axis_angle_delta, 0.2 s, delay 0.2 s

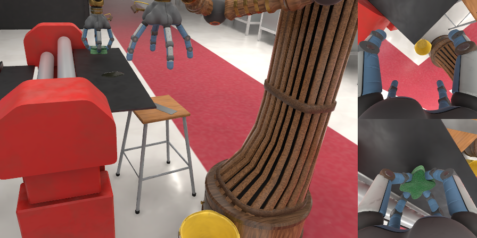R 790 -529 950, 1 0 -100, 2 100 0, 40, tips 0 -30 177, 36 0 178, 0 29 176, -36 0 177. L 638 118 1092, 0 0 -100, 0 -100 0, 195, tips 0 110 179, 110 0 179, 0 -110 179, -110 0 179. Camera 944 1140 1390, -32 -83 -46, -94 33 6

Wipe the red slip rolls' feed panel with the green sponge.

right position: -1.4 8.6 0.0; rotation: 0.02 0.06 -1.00 11.9; gripper: 2.4; thumb: 0.0 0.6 -0.3; index: -1.3 0.0 -0.5; middle: 0.0 -0.9 -0.3; ring: 1.3 0.0 -0.5
left position: 0.0 -0.1 0.0; rotation: -0.58 -0.77 -0.26 0.1
